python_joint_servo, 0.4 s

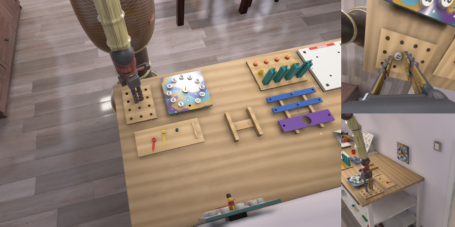R joints 59 32 48 92 -1 7 71, 264 -383 43, 0 -1 -100, 79 -62 0, 35. Torso joints 415. Base. Camera 617 -806 884, -18 41 -89, 94 34 -3
arm.servo_j([1.021, 0.554, 0.842, 1.608, -0.018, 0.129, 1.234])
arm.gripper.move(0.035)
torso.move(0.415)
base.move(0.000, 0.000, 0.000)

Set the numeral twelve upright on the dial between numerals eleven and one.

arm.servo_j([1.022, 0.590, 0.850, 1.582, -0.025, 0.113, 1.240])
arm.gripper.move(0.016)
